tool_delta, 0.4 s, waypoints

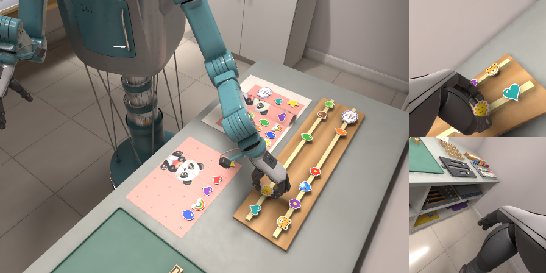R -541 610 666, 0 100 0, -32 0 -95, 96, tips 15 -12 123, 21 106 124, 4 106 125. L 173 741 485, 0 100 0, -90 0 44, 30, tips 15 -23 124, 22 -67 125, 4 -69 125. Base. Camera 781, 0 73 68, 100 0 0

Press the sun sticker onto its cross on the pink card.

R500500500 L544540468499500501486t501496500i500502500m500502500 B500500500
